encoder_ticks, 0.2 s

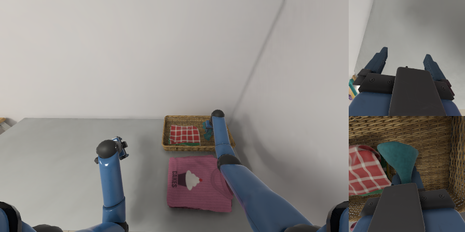R joints 6 43 57 2 -85 -5, 727 -278 891, 26 0 -96, -2 -100 0, 24. L joints 11 4 133 -3 -102 -72, 503 308 995, 55 15 -82, -70 -45 -55, 94. Torso joints 667. Base. Head 0 42. Camera 114 0 1600, 74 0 -67, 0 -100 0
2117,2532,2700,2066,1084,1990,24,2173,2093,3562,2019,886,1224,94,667,0,0,2048,2047,2526

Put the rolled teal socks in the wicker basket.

2129,2534,2681,2069,1102,1977,22,2173,2093,3562,2019,886,1224,94,667,0,0,2048,2047,2526
